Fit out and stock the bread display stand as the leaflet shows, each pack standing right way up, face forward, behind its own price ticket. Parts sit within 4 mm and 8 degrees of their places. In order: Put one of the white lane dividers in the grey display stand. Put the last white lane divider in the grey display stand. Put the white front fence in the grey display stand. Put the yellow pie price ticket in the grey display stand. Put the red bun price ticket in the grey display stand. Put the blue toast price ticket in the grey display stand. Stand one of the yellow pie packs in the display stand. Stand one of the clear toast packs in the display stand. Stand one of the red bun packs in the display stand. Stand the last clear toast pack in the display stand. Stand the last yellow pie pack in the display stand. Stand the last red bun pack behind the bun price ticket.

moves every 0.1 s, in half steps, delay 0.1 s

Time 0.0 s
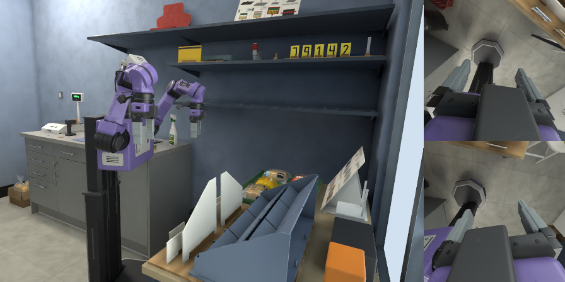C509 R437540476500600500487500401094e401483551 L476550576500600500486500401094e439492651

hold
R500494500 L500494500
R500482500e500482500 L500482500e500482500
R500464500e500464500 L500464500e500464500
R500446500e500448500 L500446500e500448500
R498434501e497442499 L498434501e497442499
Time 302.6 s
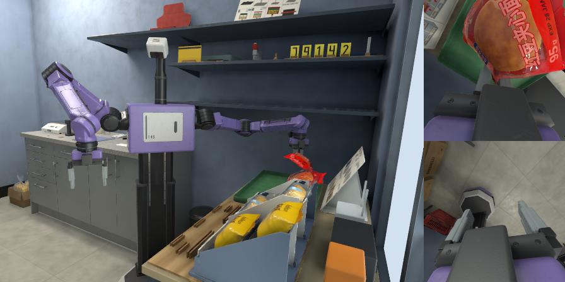C509 R387584477500600500407500463094e336485528 L618587612501600500400501494018e546546654

hold
hold
hold
hold
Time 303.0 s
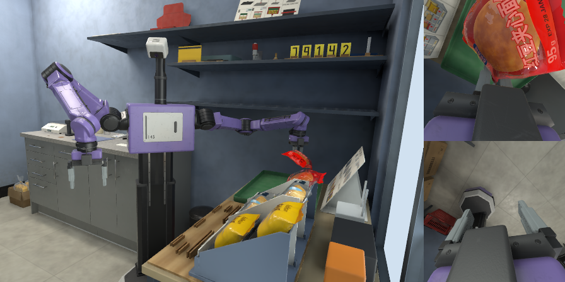C509 R387584477500600500407500463094e336485528 L616583607500600500400500501019e547544653

hold
hold
hold
hold
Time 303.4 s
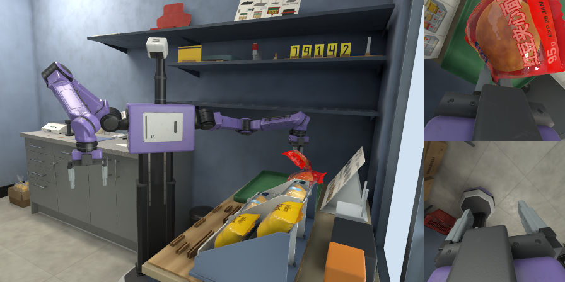C509 R387584477500600500407500463094e336485528 L616583607500600500400500501019e547544653

hold
hold
hold
hold
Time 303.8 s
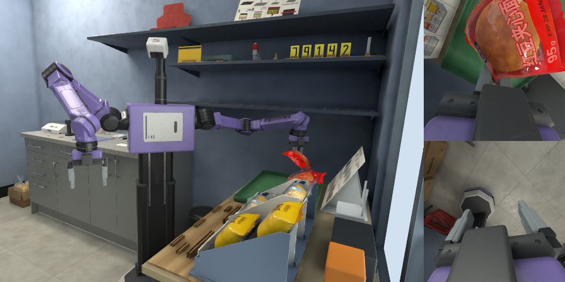C509 R387584477500600500407500463094e336485528 L616583607500600500400500501019e547544653

hold
hold
hold
hold
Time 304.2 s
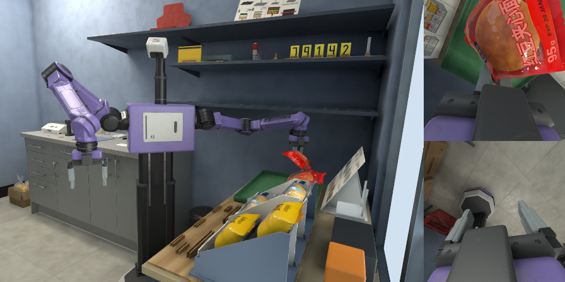C509 R387584477500600500407500463094e336485528 L616583607500600500400500501019e547544653

hold
hold
hold
hold
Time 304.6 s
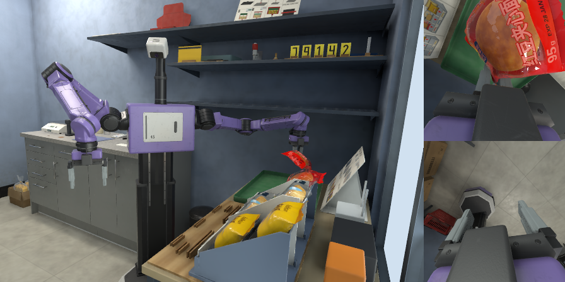C509 R387584477500600500407500463094e336485528 L616583607500600500400500501019e547544653

hold
hold
hold
hold
